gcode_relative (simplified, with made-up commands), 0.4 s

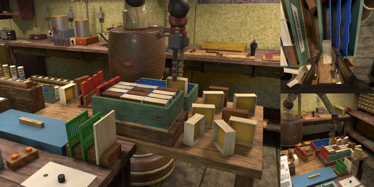R 553 339 902, 0 0 -100, -99 15 0, 31. Base. Camera 1604 481 1211, -90 -26 -35, -27 96 -2

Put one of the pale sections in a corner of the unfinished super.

G91 G1 X1.7 Y3.7 Z-44.6 A0.0 B0.0 C0.0 S28.0
